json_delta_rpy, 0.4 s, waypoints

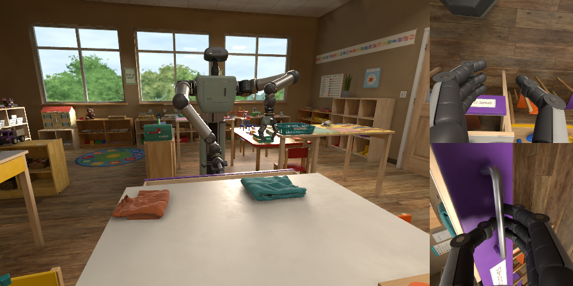R 646 -64 701, 85 1 -53, -53 -2 -85, 2, tips 0 -13 144, 23 8 146, 0 7 147, -23 7 146. L 416 298 881, -1 1 -100, 0 100 1, 47, tips 0 33 145, 23 -32 147, 0 -32 146, -23 -32 146. Base. Camera 1703 -272 1167, -96 16 -23, 16 99 0

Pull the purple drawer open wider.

{"right": {"position": {"x": -1.8, "y": 0.3, "z": 1.2}, "grip": 0.00, "thumb": {"thumb_x": 0.0, "thumb_y": 23.3, "thumb_z": -13.3}, "index": {"index_x": 0.0, "index_y": -14.9, "index_z": -6.3}, "middle": {"middle_x": 0.0, "middle_y": -16.1, "middle_z": -7.3}, "ring": {"ring_x": 0.0, "ring_y": -13.9, "ring_z": -6.4}}, "left": {"position": {"x": -0.1, "y": 0.0, "z": 0.1}, "grip": 0.38, "thumb": {"thumb_x": 0.0, "thumb_y": 0.4, "thumb_z": 0.0}, "middle": {"middle_x": 0.0, "middle_y": -0.3, "middle_z": 0.0}}}
